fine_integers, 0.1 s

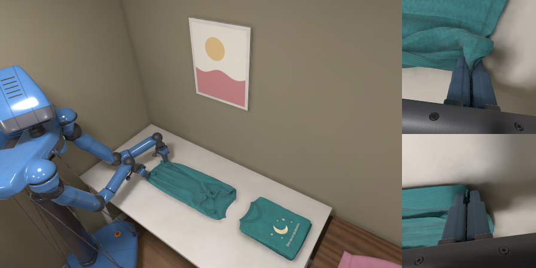R 436 209 825, 33 20 -92, -68 73 -9, 6. L 576 352 825, 11 -2 -99, -70 71 -9, 7. Base. Camera 761 -1166 2286, 5 77 -64, 99 -13 -8
43640,20854,82513,-10322,25508,847,588,57629,35216,82484,-11625,28131,-883,699,0,0,0

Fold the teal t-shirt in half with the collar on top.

43897,20519,85574,-10424,25460,1540,112,58059,34968,85444,-11623,27915,-5,507,3,3,0
